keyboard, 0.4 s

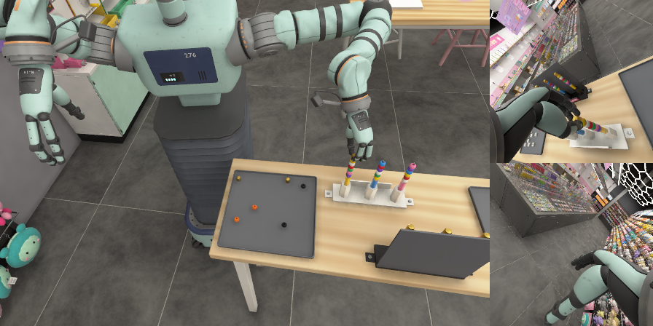R -323 341 349, 0 100 0, -3 0 -100, 81, tips 13 -10 103, 18 89 104, 3 90 105. L 217 603 488, 0 100 1, -37 -1 93, 6, tips 14 -31 104, 20 -49 105, 5 -50 105. Base. Camera 1592, -7 78 62, 100 9 0

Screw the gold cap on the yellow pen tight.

R> s1 L> d2 e45 x6
